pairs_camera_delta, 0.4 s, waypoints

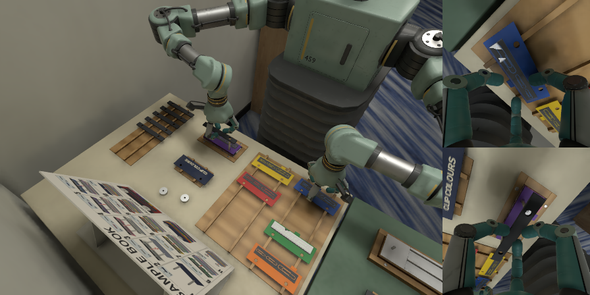R -5 -52 874, 4 60 80, 63 -64 45, 20, tips 0 -20 133, 14 10 132, -14 10 132. L 304 131 786, 4 59 80, -69 59 -40, 44, tips 0 30 132, 26 -15 133, -26 -15 133. Base. Camera 708, 1 -64 -77

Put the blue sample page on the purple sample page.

R: position x=+0 y=+5 z=+7 grip=-15 thumb thumb_x=+0 thumb_y=+5 thumb_z=-2 index index_x=-2 index_y=-3 index_z=-1 middle middle_x=+3 middle_y=-3 middle_z=-2 | L: position x=+1 y=+7 z=+9 rotation rx=+0.0 ry=-0.1 rz=+0.0 grip=-26 thumb thumb_x=+0 thumb_y=-6 thumb_z=+1 index index_x=-14 index_y=+8 index_z=+0 middle middle_x=+14 middle_y=+8 middle_z=+0 | base forward=+0 left=+0 turn_left=+0.0
